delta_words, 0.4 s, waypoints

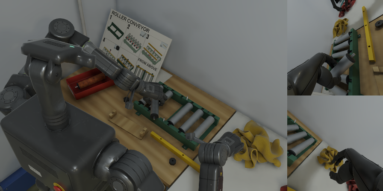R 323 889 553, 25 96 15, 64 -28 72, 26, tips 15 26 124, 23 67 126, 6 67 126, -10 40 66, -21 39 59. L 61 913 812, 11 94 32, -99 9 8, 29, tips 16 -25 124, 24 -69 125, 6 -69 125, -10 -42 56, -22 -42 51. Base. Camera 1026, 1 73 68, 100 -1 0

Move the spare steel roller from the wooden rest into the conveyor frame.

R right 0 open 1t500499500i500500500m500500500r500500500l500500500 L right 36 down 3 away 14 cw 18 tipleft 3 close 15t503468488i498517495m499518493r500500500l500500500
